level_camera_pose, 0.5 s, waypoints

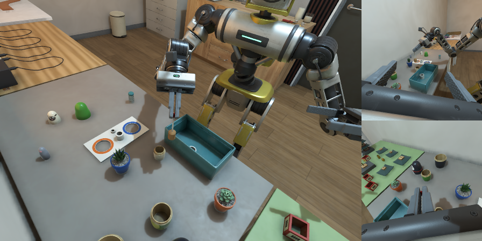R 17 354 403, 1 54 -84, -100 0 -2, 5. L 406 295 372, -97 7 23, 24 33 91, 110. Base. Camera 572, 7 68 73, 99 -10 0
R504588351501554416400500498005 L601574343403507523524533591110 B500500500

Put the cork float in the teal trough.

R523596356511554417401500487000
